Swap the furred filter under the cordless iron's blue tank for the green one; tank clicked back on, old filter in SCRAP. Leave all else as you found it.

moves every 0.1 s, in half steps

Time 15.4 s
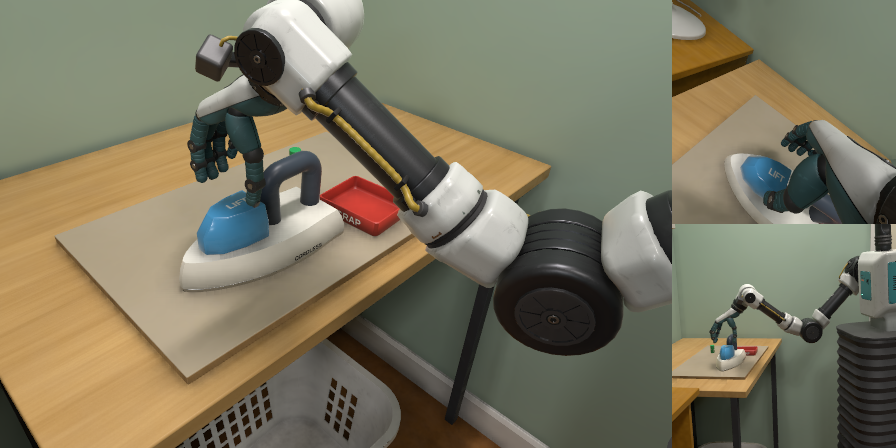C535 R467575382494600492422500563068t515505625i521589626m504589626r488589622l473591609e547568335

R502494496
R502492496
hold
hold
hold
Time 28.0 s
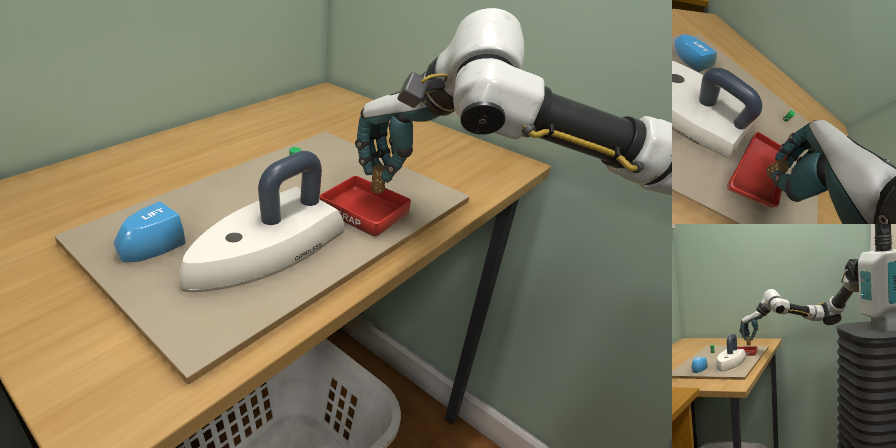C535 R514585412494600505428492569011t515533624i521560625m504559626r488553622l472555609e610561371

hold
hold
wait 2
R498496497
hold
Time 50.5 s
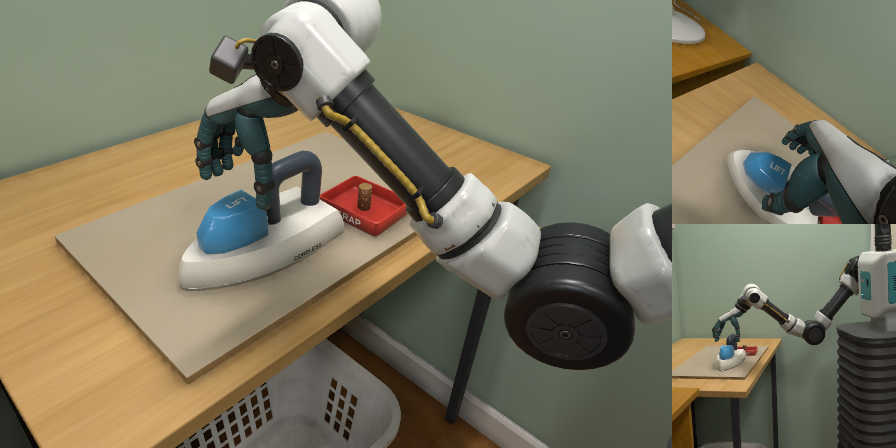C535 R470574380491599494423497564077t515501625i521593625m504593625r487594622l472594608e549571333

R538430463507500510500
R540430459507500507500
R536442462506502505500
R528452470505502506500
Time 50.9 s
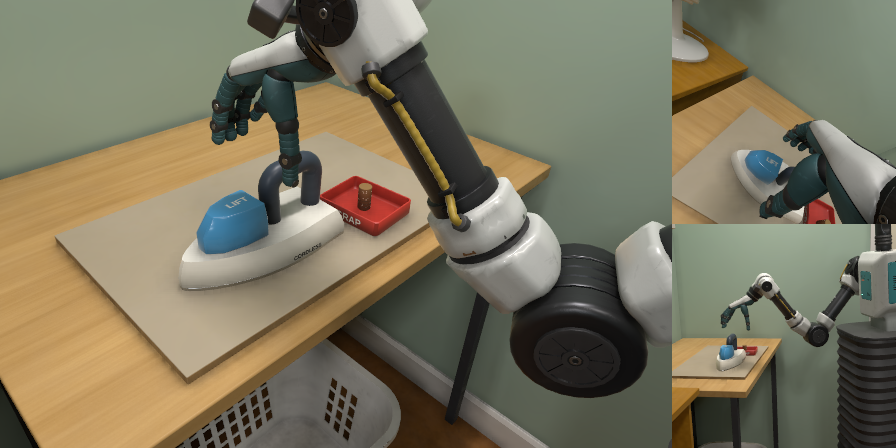C535 R478559372484599499424488564091t515494624i521599625m504600625r487599622l473596607e549572328

R517472483
hold
hold
R500496497
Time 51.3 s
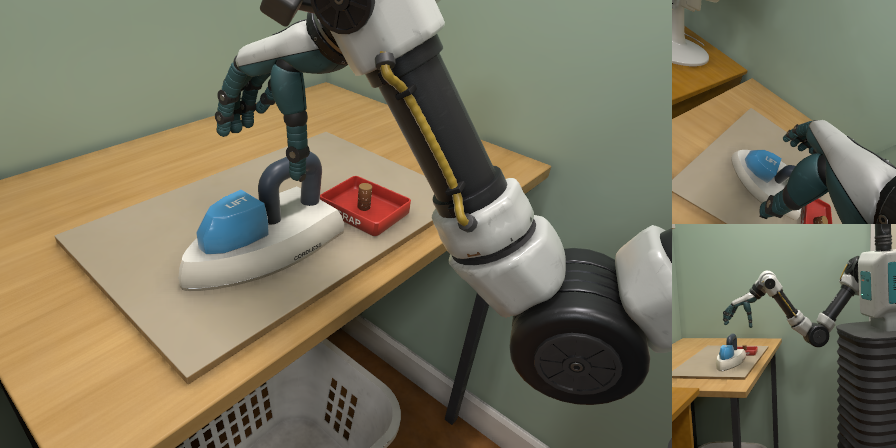C535 R479557371483599500425487564091t515494625i521599625m504600625r487599622l473596607e548572326

hold
hold
hold
hold
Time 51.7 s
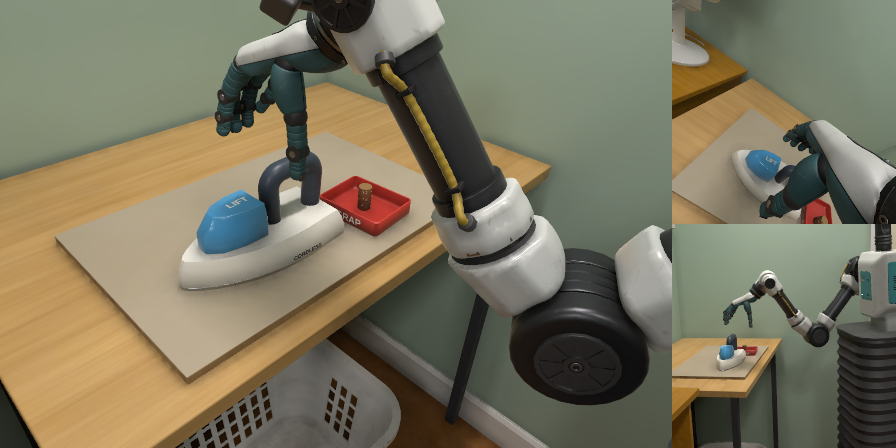C535 R479557371483599500425487564091t515494625i521599625m504600625r487599622l473596607e548572326

hold
hold
hold
hold
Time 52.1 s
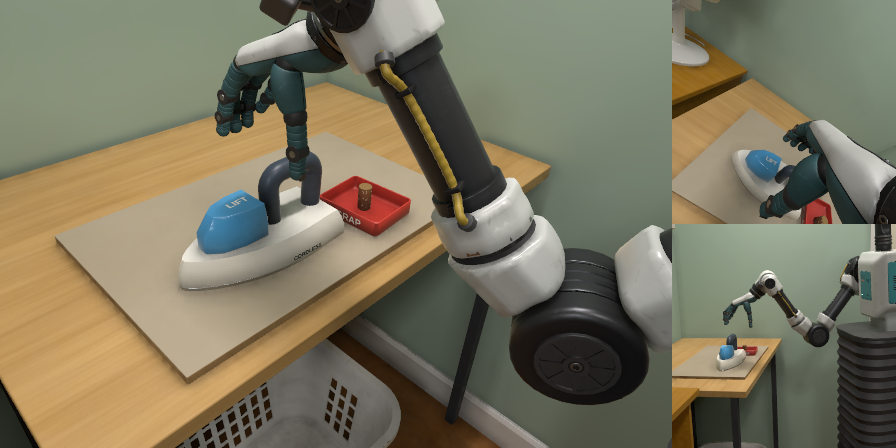C535 R479557371483599500424487564091t515494625i521599625m504600625r487599622l473596607e548572326

done
